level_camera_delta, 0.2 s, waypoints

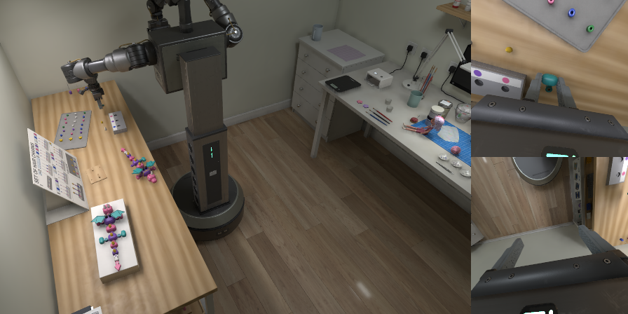R -459 883 2011, 0 100 0, -89 0 -46, 110. L -871 1233 1825, -1 100 0, -48 -1 88, 29. Base. Camera 1299, 0 68 73, 100 0 0

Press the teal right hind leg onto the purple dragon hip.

R500499499500500500500 L526477458500498500471 B500500500
